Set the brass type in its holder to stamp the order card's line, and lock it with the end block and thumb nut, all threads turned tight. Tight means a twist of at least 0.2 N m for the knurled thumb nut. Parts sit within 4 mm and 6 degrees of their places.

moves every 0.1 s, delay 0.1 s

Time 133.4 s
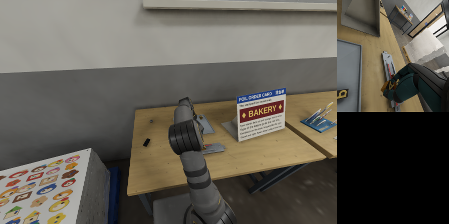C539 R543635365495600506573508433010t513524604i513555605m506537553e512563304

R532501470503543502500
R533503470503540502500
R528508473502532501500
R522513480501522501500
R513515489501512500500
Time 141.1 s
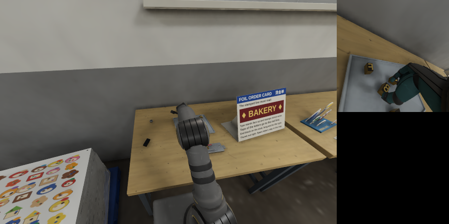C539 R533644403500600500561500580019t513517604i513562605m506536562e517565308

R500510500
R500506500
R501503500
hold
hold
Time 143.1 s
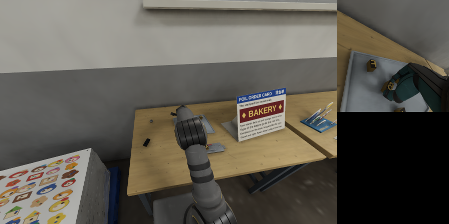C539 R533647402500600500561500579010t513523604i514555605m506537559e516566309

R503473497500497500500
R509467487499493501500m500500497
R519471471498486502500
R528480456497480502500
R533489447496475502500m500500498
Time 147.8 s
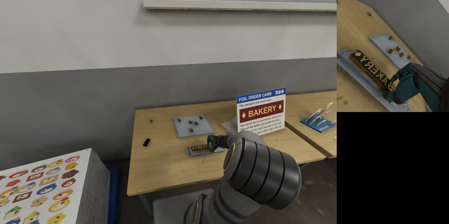C539 R562645352500600500487500599015t513520604i513557605m506538553e537548275

Ri500504501
Rm500499503
Ri500500501m500499504
R500498501i500499500m500499504
R500491501
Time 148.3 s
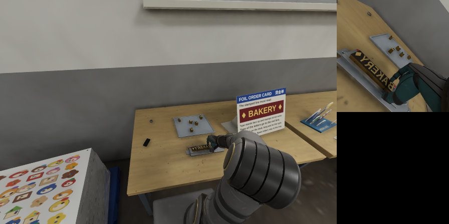C539 R562646352500600500487500599019t513518604i513562606m506537555e537548275

R499483504500498500500
R494479519500492500500m500500502
R487480537500484500500t500499500m500500503
R482487554500475500500m500500504
R480494562500469500500
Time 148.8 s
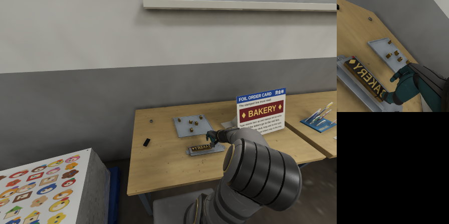C539 R560639358500600500479500598018t513518604i513561606m506536559e537549276

R479499565500464500500
R478500566501462500500
R478500565501462500500
R478500563502463501500
R480501558501468501500
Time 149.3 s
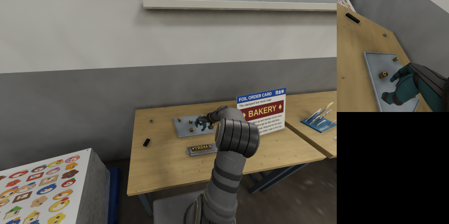C539 R551638385501600499433501574019t513517604i513561606m506536562e543559302

R482503551501474501500
R486506542501481500500
R488509532502487500500
R493510521502493500500
R496510511501496500500
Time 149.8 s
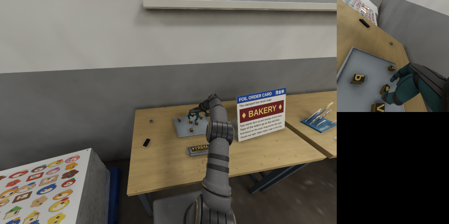C539 R543639406500600499410501543019t513517604i513561606m506536562e547582323

R499507504
R500504501
hold
hold
hold
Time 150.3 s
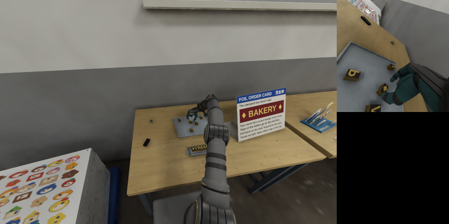C539 R542642409500600500408500540019t513517604i513561606m506536562e547588326

R501502499500501501500
R501504498
R501507498
R501508499
R501510500
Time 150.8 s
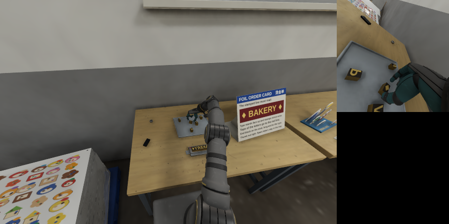C539 R542644408499600500409500541019t513517604i513561606m506536562e548587326

R500509500
R500507500
hold
R500502500
hold
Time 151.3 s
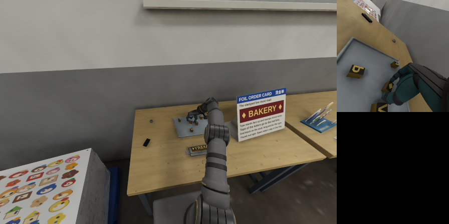C539 R542647409499600500409500541019t513517604i513561606m506536562e548588326

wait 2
Rt500502501i500497500
Rt500504501i500494500
Rt500505500
Rt500506500i500494500
Rt500506500i500494500
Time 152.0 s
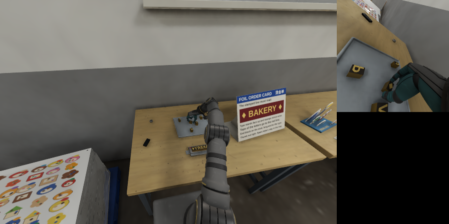C539 R542648409500600500409500541015t513519605i513557606m506536562e548588326

Rt500501499i500498499
Rt500506498i500493498
Rt501511497i502488496m500500498
R500499500t501514496i502486495m500500497
R500494500t501514496
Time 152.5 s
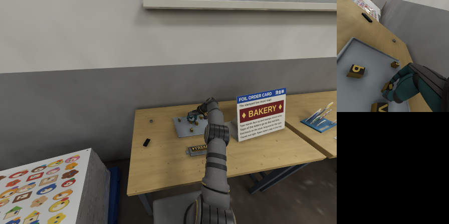C539 R542648409500600500409500541011t513522604i513554605m506536561e548588326

R500488500t501515496m500500497
R502477497501502500500i502487496
R504468492500506499500m500500497
R510468477499513498500
R517475462498519498500
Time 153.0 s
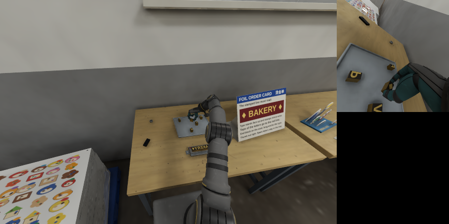C539 R543641408500600500410500543010t513522604i513554605m506536557e548584324

R523485448498525497500t501514496m500500497
R526493441497530497500
R526498438496534497500
R527501437495536497500
R526501437494535498500m500501499
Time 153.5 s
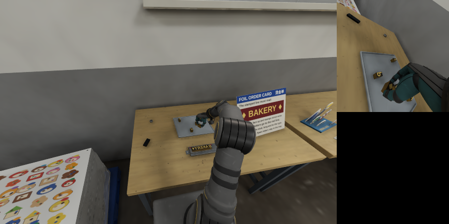C539 R553634384504600496437505577010t513523604i513554605m506536553e544559303

R526501439494534498500
R524502444495529499500
R521504450496523499500
R517509461497516499500
R512514472497510499500
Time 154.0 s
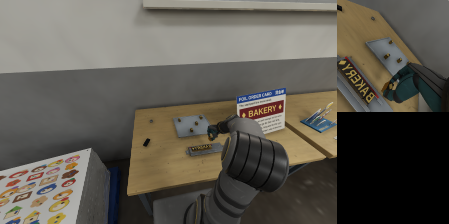C539 R564635359502599489477511597011t513523604i513554605m506537553e538549281

R507516485498505500500
R504514494
R502510499499501500500
hold
hold
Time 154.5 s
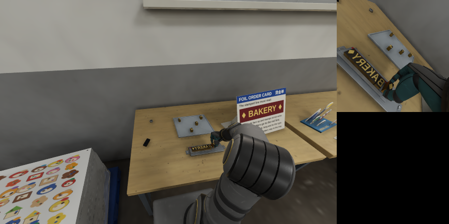C539 R567641353502599487484513598011t513523604i513554605m506537553e538549278

hold
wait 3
R499501501500501500500
R498503501
R498504501
R499504501
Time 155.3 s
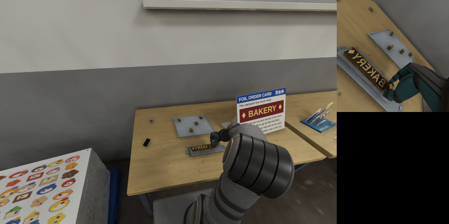C539 R566642353502599486485514598011t513523604i513554605m506537553e538549278

R499503502
R499503503501501500500
R500503501505500501500
R501504498509500502500
R501505497511500502500
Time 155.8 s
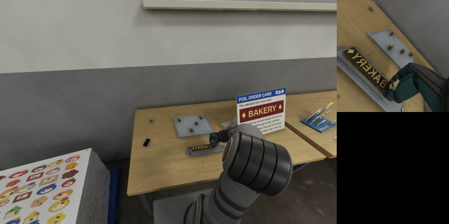C539 R566644354501599490485511598011t513523604i513554605m506537553e539549279

R500505497510500501500
R499503498
R499502498503500500500
hold
hold
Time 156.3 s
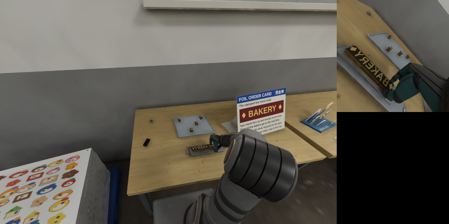C539 R566645353500600501485499599011t513523604i513554605m506537553e539549277

hold
Rt501510498i501489497
Rt500503499i500496499
Rt500499500i500501500
Rt500499500
R500501501t500498500i500502500
Rt500498500i500502500
Rt500494500i500507500m500500502
Rt500494500i500510500m500499505
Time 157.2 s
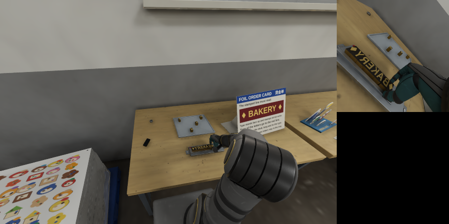C539 R565645353500600501485499599014t513520604i513556605m506537553e539549277

Rt500496500i500510500
Ri500503500m499500505
Ri500499500m499500505
R500499500
R500498500m500500503
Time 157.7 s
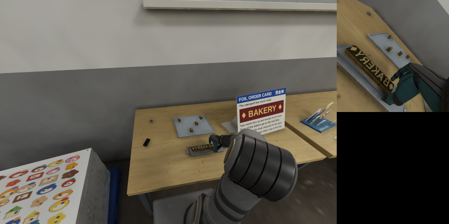C539 R565646353500600501485499599023t512515604i513565605m505537559e539549278

R500491500500501500500
R497484501500502501500
R482478502500508501500
R465479504499515501500
R453485505499521501500
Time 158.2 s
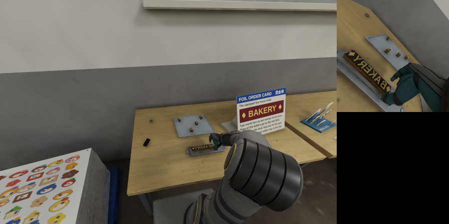C539 R564641353499600501488499599023t512515604i513564605m505537562e537548273

R451492505500524502500
R452497505501525502500
R454498505501526502500
R455499505501527502500
R454500505500528503500
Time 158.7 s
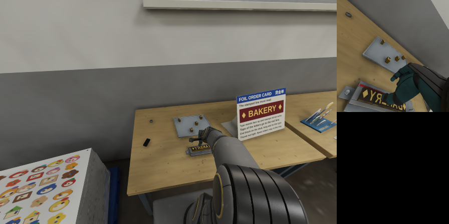C539 R543637355497600501523499597023t512515604i513564605m505537562e527548263

R448500506501533503500e443516499
R442500506501539503500
R438501506502542502500
R437502506502543502500
R436502506502543503500
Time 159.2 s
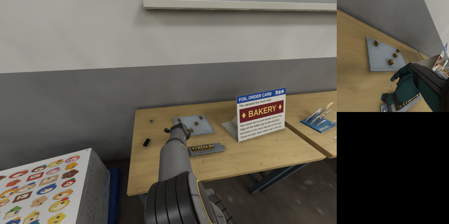C539 R520636357496600505569499573023t512515604i513564605m505537562e501557263

R436502506502543503500
R435501505502542502500
R434501506502540502500
R434501506502538502500
R436501506501534501500e488534546
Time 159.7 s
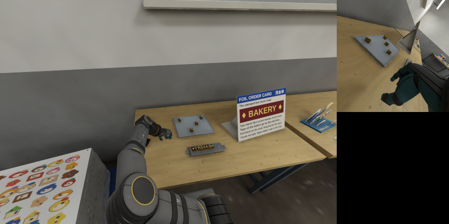C539 R492637359499599512599499516023t512515604i513564605m505537562e479576271

R443501505501528501500
R451502505501522501500
R461506504501516501500
R471509503501511501500
R483510502500506501500
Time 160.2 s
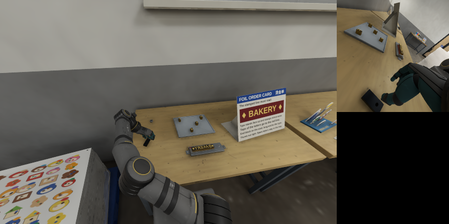C539 R468639361505599513596499474023t512515604i513564605m505537562e476591290

R493508502
R498505501500501501500
hold
hold
hold
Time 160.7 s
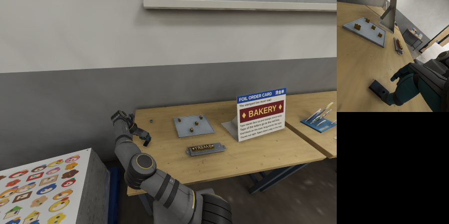C539 R463642362505599513595500468023t512515604i513564605m505537562e476595295

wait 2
R501504502
R502509504
R502516506
R502519506500501501500
R501519504
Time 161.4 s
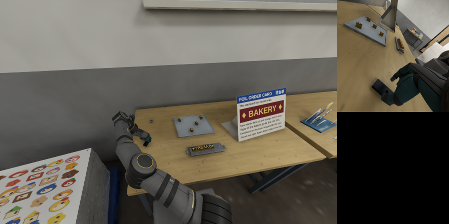C539 R463646363505599513595500468023t512515604i513564605m505537562e476597296

R501516502
hold
R501504500
hold
hold
Rt500505500i500495500
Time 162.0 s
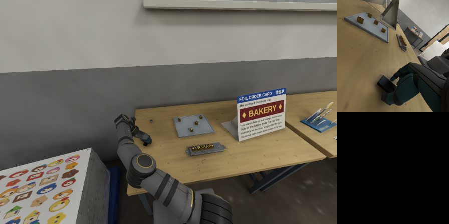C539 R464651364504599513594500467023t512515604i513564605m505537562e476599297

hold
Ri500495500
Rt500504500i500495500
Rt500504500i500495500
Rt500504500i500495500
Rt500504500i500494500
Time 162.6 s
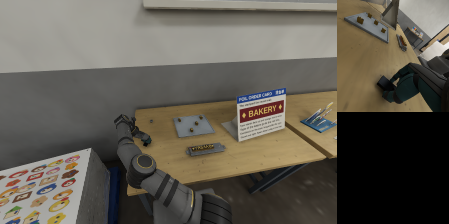C539 R463651364504599513594500467014t513521604i513558606m505537562e476599297

Rt500501500i500498500
Rt501507498i501491497m500500499
Rt501514496i502485495m500500497
Rt502519494i503481493
Rm500500497
R501497501t502519494m500500497
R501492500i503482494
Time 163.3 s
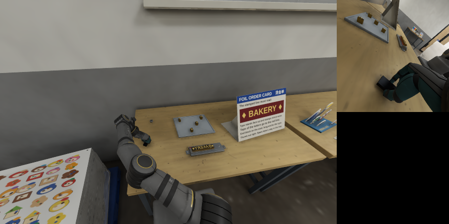C539 R463651364504599513594500467010t513523604i513554605m505537559e476599297

R504481500501497500500m500500497
R508469499501493500500
R522464499501486500500
R540468497500480500500m500500498e500460459
R557478495500474500500e504454450
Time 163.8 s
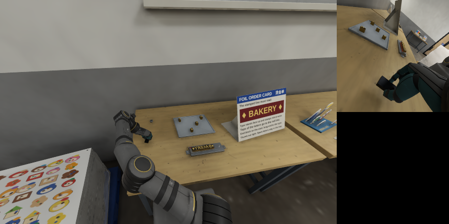C539 R468641364502599514597501477010t512524604i515554606m505537555e476594292

R567489494500469499500e511454449
R571496494500466499500m500501498e518456452
R572499494501463499500e526456459
R573500494501461499500e536455466
R572500493501459499500e545454474
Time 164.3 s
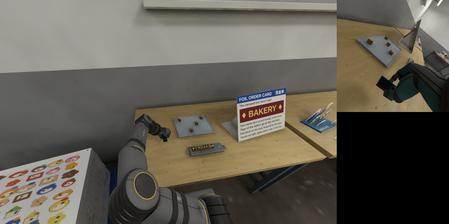C539 R493637362496599514598501520010t512524604i515554606m505538553e481574271

R572501494500458499500e556454484
R571500494500457499500t504519494e568454492
R565502495501460499500
R554503495501467499500
R544503496500473499500
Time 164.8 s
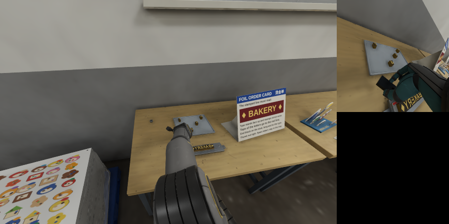C539 R526637359488599509562500578010t513524604i515554606m505538552e507553265

R539501497500477499500
R539501497500478500500e542493502
R540501497500479500500
R541501497500480499500
R544500497500478499500
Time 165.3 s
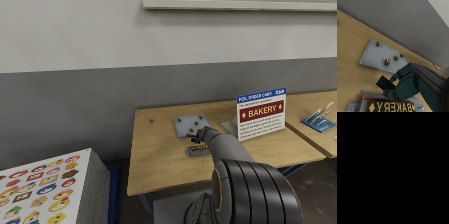C539 R543638357485599504531500595010t514524604i515554606m505538552e529548266

R553500497500475499500
R559499497501473500500
R560499497502475499500
R553501497502480499500
R543504497501485499500
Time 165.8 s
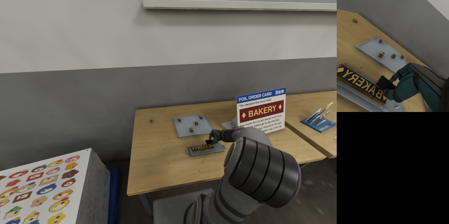C539 R566638356485599499495500600010t514524604i515554606m505538552e538549276

R531508498500490500500
R518510499
R508509500
R502505500500500499500
R500502501
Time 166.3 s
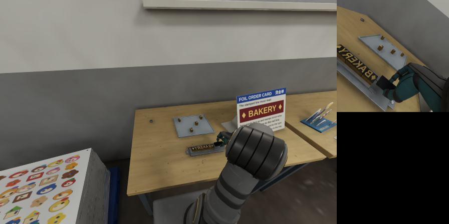C539 R577641355485599498483499599010t514524604i515554606m505538552e544551286

hold
R500500501
Rt504519494
hold
R500500500
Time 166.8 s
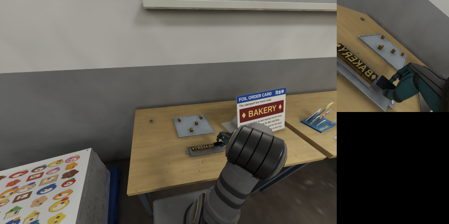C539 R577642355486599498484500599010t515524604i515554606m505538552e544551286

hold
hold
hold
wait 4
R499502500500497499500
R498504499500495497500t501518494
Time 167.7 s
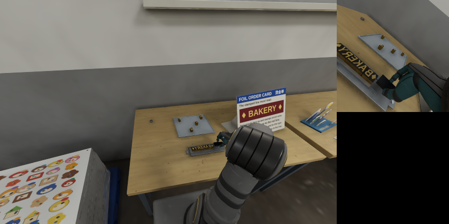C539 R577642355486599498484500599010t516524604i515555606m505538552e544551286

R497504499500495497500
R496502499
R497502500499499499500
R498504501498500500500
R500507502493500501500
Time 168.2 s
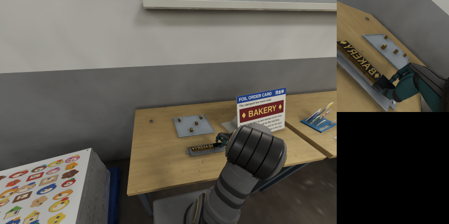C539 R576643354489599497479500598010t516524604i515554606m505538552e544551286

R500508503490500503500
R501507503491500503500
R501506502t500518494i501481493
R500504501499500501500
R500502501502500501500
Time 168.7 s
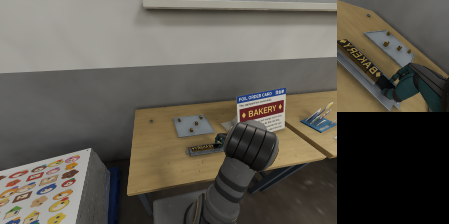C539 R575646355487598487478510597010t516524604i514554606m505538552e545553291

R500502500506500500500
R500502499508500499500
R500502498508500498500
R500501498506500497500
hold
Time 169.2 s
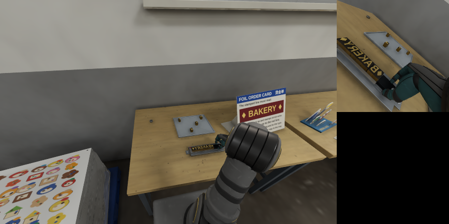C539 R575648355487599495478502598010t515523604i513554605m505538552e545553290

hold
R500500500500500499500t500519493i503482493
hold
hold
Rt499514496i502486496
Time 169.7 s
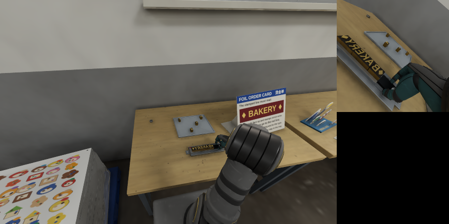C539 R575648354489599498478500598010t515524604i513554605m505538552e545552288

Rt500505499i501495499
R500500501t500499500i500501500
Rt500499500i500501500
Rt500498500i500501500
Rt500498500i500502500
Rt500495500i500506500m500500501
Rt499493500i500509500m500499505
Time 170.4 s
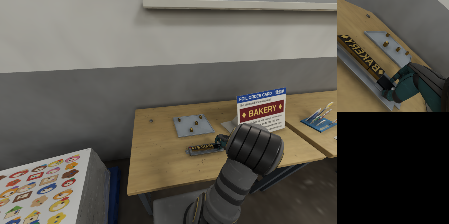C539 R575648354490599498478500598014t515521604i513556605m505538552e545552288

Rt498495500i500509500m500499507
Ri500507499m500499506
Rm500500505
Ri500499500
Ri500497501m500500502
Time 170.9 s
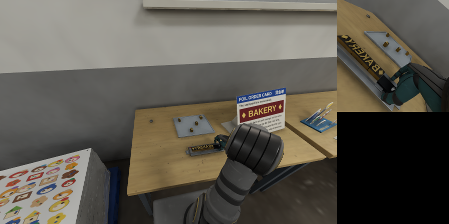C539 R575648354490599498478500598024t513515604i513567605m505536560e545552288

hold
R500499500i500498500m500500501
R500495500
R500490500
R500481501
